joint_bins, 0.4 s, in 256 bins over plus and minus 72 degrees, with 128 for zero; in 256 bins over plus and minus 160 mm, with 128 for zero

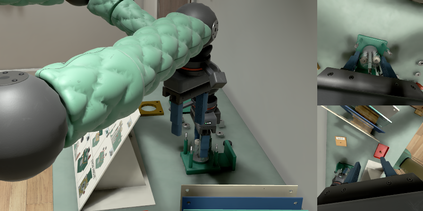R joints 100 37 -99 101 -83 85 113, 789 -111 312, 0 0 -100, -77 -64 0, 58. L joints 83 36 -102 84 85 -72 54, 875 198 61, 0 0 -100, -8 100 0, 60. Torso joints 744. Camera 646 -1041 845, 8 88 -46, 100 -8 2

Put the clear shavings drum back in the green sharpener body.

128 128 128 128 128 128 128 136 128 128 128 128 128 128 128 125 128
